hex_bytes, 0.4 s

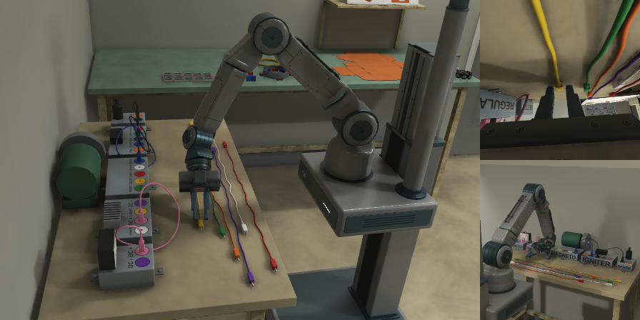R -66 756 1077, 10 64 -76, 99 -1 13, 19. Base. Camera 1580, 2 48 88, 100 -5 0

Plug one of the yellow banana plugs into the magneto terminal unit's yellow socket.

8277FB869800800800D3F800800800
